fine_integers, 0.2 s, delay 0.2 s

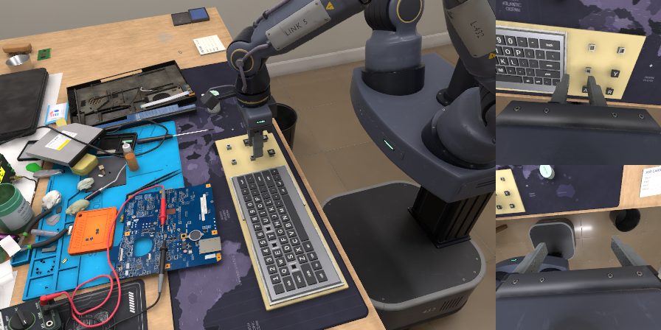R 392 -318 305, 0 0 -100, 0 -100 0, 110. L 489 22 64, 0 1 -100, 0 -100 -1, 30. Base. Camera 634 619 596, -15 -71 -69, -97 26 -6
39214,-31761,30496,-31409,-1,30,11000,48936,2223,6446,-31339,2,39,3000,0,0,0

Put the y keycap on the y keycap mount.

39207,-31806,30479,-31407,0,14,11000,49232,-4503,5512,-31370,10,24,3000,-7,1,1
